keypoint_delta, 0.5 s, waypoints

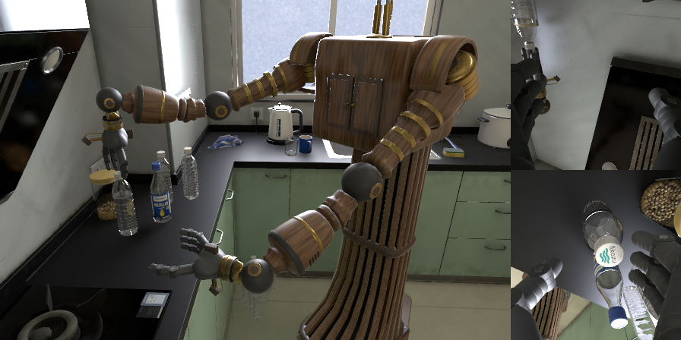R -457 456 1092, -4 100 5, -60 -6 80, 71, tips 0 -45 145, 23 44 146, 0 44 147, -23 43 147. L -215 540 741, -92 0 38, -38 -1 -92, 113, tips 0 66 145, 23 -64 147, 0 -64 147, -23 -64 147. Camera 714, 0 39 92, 100 1 0

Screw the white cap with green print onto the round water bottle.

R543455513464500493472492488t500500499i500500500m500500500r500500500 L500500500499500496502500504t500501500i500500500m500500500r500500500
